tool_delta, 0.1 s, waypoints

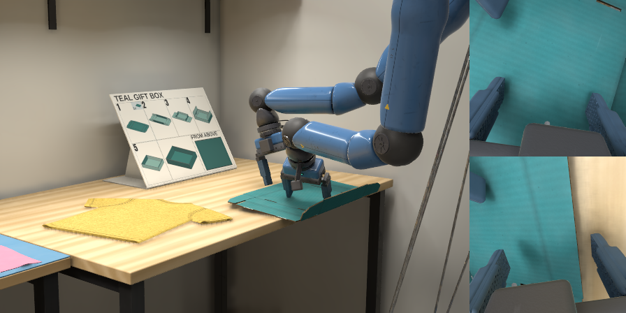R 136 370 1851, 26 95 -20, -75 33 58, 94. L 195 390 1718, 19 80 56, 90 8 -43, 94. Base. Camera 414, 0 17 99, 100 0 0

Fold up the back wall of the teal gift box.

R500502504501500500500 L499500502501500500500 B500500500
